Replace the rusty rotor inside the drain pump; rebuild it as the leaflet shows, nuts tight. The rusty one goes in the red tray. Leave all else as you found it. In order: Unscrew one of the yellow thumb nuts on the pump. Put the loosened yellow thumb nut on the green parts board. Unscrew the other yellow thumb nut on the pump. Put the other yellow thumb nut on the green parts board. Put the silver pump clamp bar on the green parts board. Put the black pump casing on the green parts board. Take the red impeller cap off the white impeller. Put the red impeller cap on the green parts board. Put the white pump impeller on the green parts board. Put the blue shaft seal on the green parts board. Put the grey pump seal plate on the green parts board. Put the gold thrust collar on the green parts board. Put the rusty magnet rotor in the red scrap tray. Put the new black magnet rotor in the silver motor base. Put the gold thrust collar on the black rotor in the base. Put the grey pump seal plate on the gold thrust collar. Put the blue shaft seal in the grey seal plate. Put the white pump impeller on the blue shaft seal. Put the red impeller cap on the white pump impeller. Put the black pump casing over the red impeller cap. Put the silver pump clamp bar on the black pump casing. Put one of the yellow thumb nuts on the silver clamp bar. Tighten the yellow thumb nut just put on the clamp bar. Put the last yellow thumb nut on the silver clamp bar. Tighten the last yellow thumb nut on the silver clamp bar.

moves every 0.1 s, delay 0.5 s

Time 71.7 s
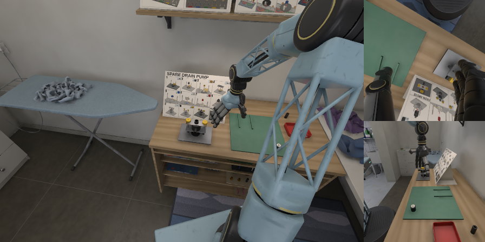C545 R567668427500600500403500476152t500408676i530590678m500590678r470590678e574524339

hold
Ri500503499r500503499
Ri500513494r500513494
Ri500520490r500520490
Ri500528483r500528483
Ri500521485r500521485
Ri500511491r500511491
Ri500505496r500505496
Ri500509492r500509492
Ri500507494r500507494
R499498500500503500500t500504500m500497500
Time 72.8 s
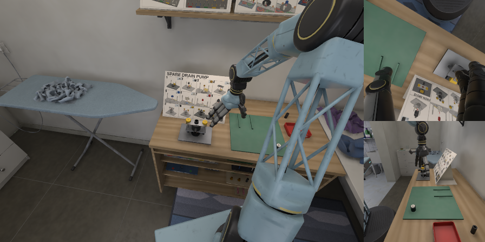C545 R567668427500600500403500476152t500407676i530616665m500590678r470616665e574524339

R498495500500508500500t500507500m500493500
R496493500500513500500t500510500m500490500
R493493501500517500500t500510499m500490499
R489493501500519500500t500510499m500490499
R488493501500519500500t500508500m500490500
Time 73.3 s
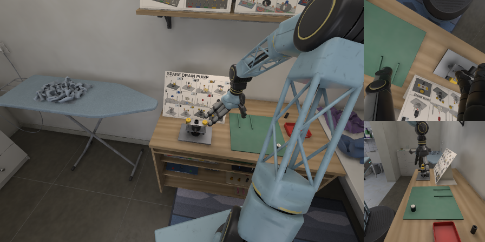C545 R567668427500600500403500476152t500407676i530624658m500590678r470624658e574524339

R486494501500519500500t500507500m500490500
R487496501500519500500t500506500m500489500
R486496502500519500500t500507500m500489500
R486496501500519500500t500507500m500489500
R485496501500518500500t500508499m500489500
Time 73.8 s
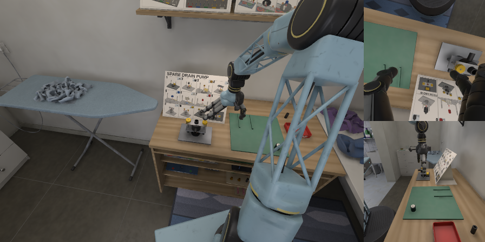C545 R564664427500600501400500505129t500422676i530625657m500574678r470625657e569522338

R485497501500518500500t500508500m500488500
R485497502500519500500t500509500m500488500
R485498502500519500500t500509500m500488500
R485498501500519500500t500509500m500489500
R485498501500519500500t500509500m500489500
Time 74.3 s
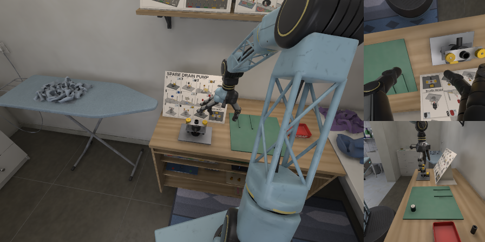C545 R556662428500600501408500540103t500431676i530625657m500558678r470625657e562520338

R485498501500518500500t500509500m500488500
R485498501500518500500t500510500m500495500
R485498501500519500500t500511500m500495500
R485498501500519500500t500511500m500496500
R484499501500519500500t500512500
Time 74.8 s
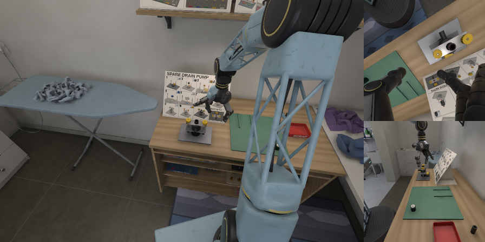C545 R548660429500600501428500570074t500443676i530625657m500541678r470625657e555519338

R484499502500519500500t500512500m500498500
R484498502500519500500t500504499i500499500m500493499r500499500
R485498501500519500500t500512497i500497503m500481494r500497503
R485499501500518501500t500503500i500501499m500501500r500501499
R485499502500518500500
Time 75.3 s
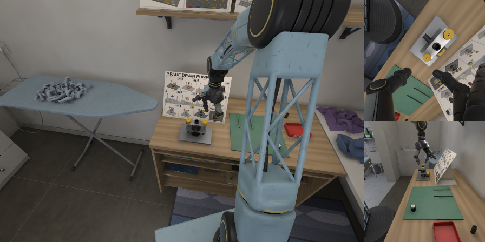C545 R540659429500600501457500590050t500457676i530625657m500531678r470625657e549519338

R485499502500519500500t500499501
R484499501500519500500
R485500501500519500500
R485500502500519500500
R485500501500519500500
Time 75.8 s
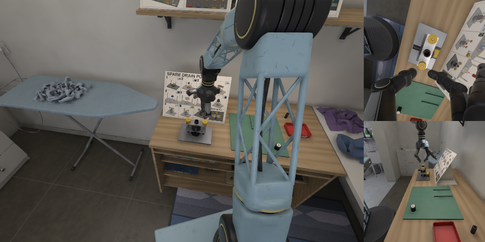C545 R532659430500600500491500600029t500469675i530624658m500522676r470624658e542519339

R485500501500519500500
R485500501500518500500
R486501502500518500500
R486501501500519500500
R486502501500519500500
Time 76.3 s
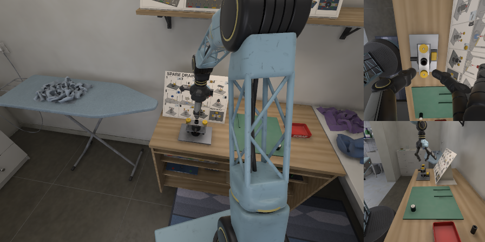C545 R524659431500600500524500597038t500468676i530625657m500529678r470625657e535520339

R487504501500519500500
R489505501500519500500
R491506501500517500500
R495506500500514500500
R498505500501509500500
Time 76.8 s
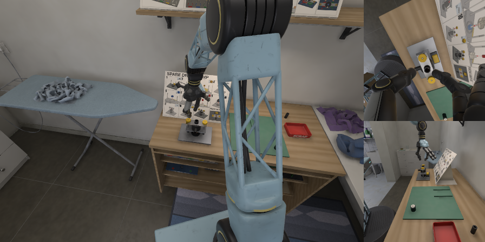C545 R516659432500600500559500581038t500468676i530625657m500529678r470625657e529521340

hold
hold
R500500500500500500500
R500500500
hold
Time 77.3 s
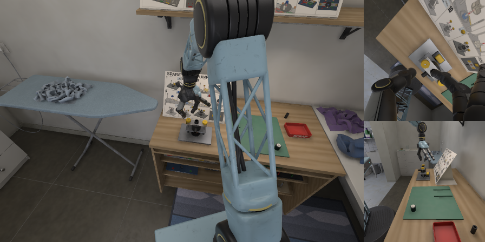C545 R511662432500600500581500559038t500468676i530625657m500529678r470625657e523523341

R500503500
R500508501
R500514501
R501519502
R501520501
R500518501
R500514500
R500510500
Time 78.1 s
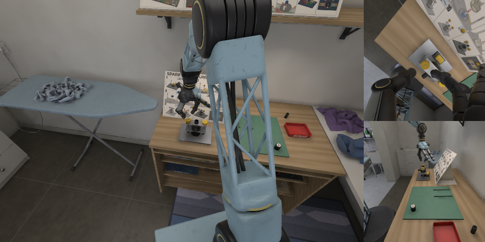C545 R511664432500600500582500557038t500468676i530625657m500529678r470625657e522523342

R500506499
hold
hold
hold
Rt500504500m500497500
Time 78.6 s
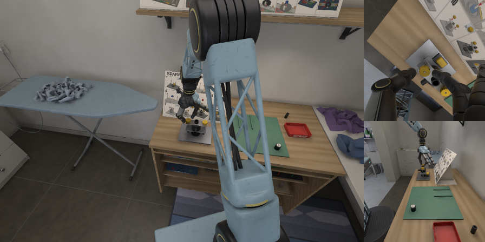C545 R511673433500600500582500558038t500468676i530625657m500529678r470625657e521527347

Rt500507500m500493500
Rt500510500m500490500
Rt500503499i500499501m500495499r500499501
R500500500t500510496i500495504m500483493r500495504
Rt500520491i500493506m500468484r500493506
R500500500t500526488i500493506m500460479r500493506
Ri500492506r500492506
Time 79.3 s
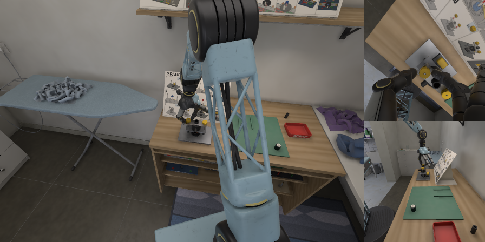C545 R511675433500600500582500557035t500470676i530625657m500528678r470625657e521528348

Rt500526489i500492506m500460480r500492506
Ri500492506r500492506
R500499500500497500500i500492505r500492505
R500499500500492500500i500492505r500492505
R500499500500488500500
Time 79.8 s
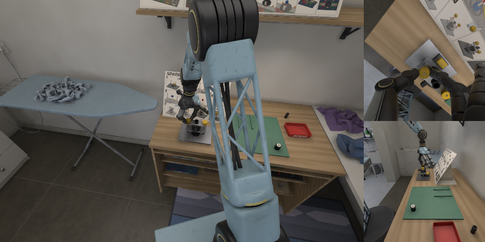C545 R511675433500600500582500557022t500476674i530619662m500522677r470619662e521528348

R500499500500487500500i500493504r500493504
R500499500500487500500
R500499500499486501500
R500499500499486501500
R500499500500486500500i500498501r500498501
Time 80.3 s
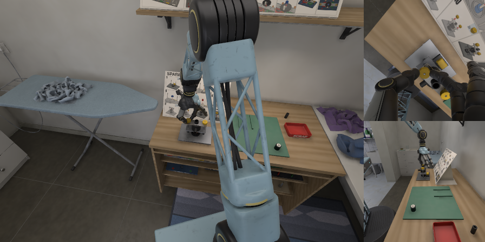C545 R511675433500600500579500562022t500477674i530606671m500522677r470606671e521528348

R500499500500478500500
R500499500500465500500e519500504
R500499500500456501500
R500499500500453501500
R500499500500453500500
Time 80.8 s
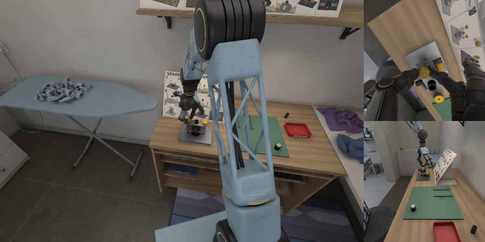C545 R511675433500600500562500578022t500476675i530600674m500522677r470600674e524528349

R500499500500453500500
R499499501499453500500
R499499501499454500500
R499499501500466501500
R500499500500484501500
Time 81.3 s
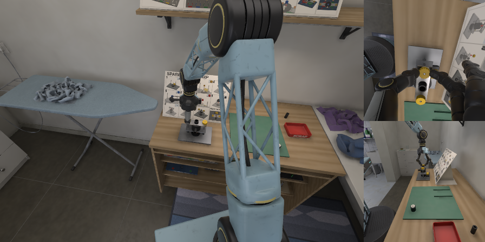C545 R511675433500600500502500600022t500477675i530599675m500522677r470599675e533528350

hold
hold
Rt500519492i500499500m500471487r500499500
Rt500506498m500491497
Rt500499500i500501500m500500501r500501500
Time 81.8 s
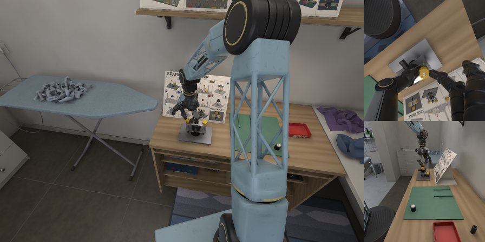C545 R511675433500600500429500571022t500476675i530599675m500521677r470599675e542529352

Ri500501500m500501500r500501500
hold
Rt500500499m500501499
Rt500498499m500502499
hold
R500500500t500498500
Rt500499500
R500500500500504500500i500511494m500502501r500511494
R500500500500520500500t500499501i500518488r500518488
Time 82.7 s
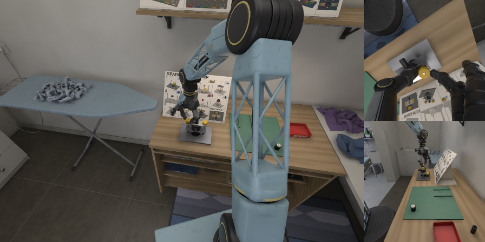C545 R511675433500600500427500568028t500473675i530599675m500524677r470599675e543529352

R500500500500536500500i500517488m500502501r500517488
R499500499500543500500t500499501i500513490r500513490
R500500500500544499500i500510492r500510492
R500500500500544499500i500507494m500501500r500507494
R498500502500540500500
R492500508500524500500
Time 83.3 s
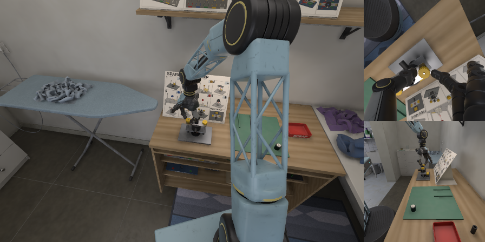C545 R511675433500600500442500581032t500471675i530611668m500526678r470611668e541529352

R489500513500508500500i500501499r500501499
R498501509
R510500502
R518499499
R521500502t500505499
